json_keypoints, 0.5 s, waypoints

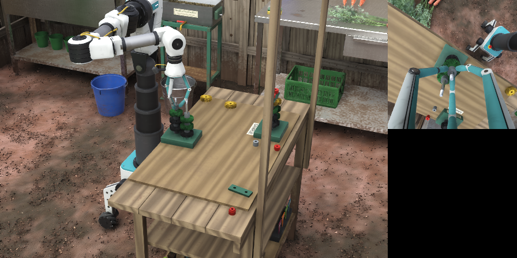R 362 -409 177, 0 0 -100, -4 100 0, 22, tips 0 -18 198, 15 8 199, -15 8 199. Base. Camera 1268 -2302 1290, -34 79 -51, 92 40 0
{"arm": {"points": [361.6, -409.4, 296.9, 362.5, -430.2, 176.9, 360.8, -388.5, 176.9], "thumb": [0.0, -18.3, 198.2], "index": [14.8, 7.8, 198.7], "middle": [-14.7, 8.3, 198.6]}, "base": [0.0, 0.0, 0.000]}

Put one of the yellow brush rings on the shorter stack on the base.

{"arm": {"points": [372.7, -381.3, 361.8, 374.4, -422.3, 241.7, 371.0, -340.1, 241.8], "thumb": [0.0, -40.8, 199.2], "index": [34.3, 19.5, 199.6], "middle": [-34.6, 20.1, 199.5]}, "base": [0.1, -0.2, 0.000]}
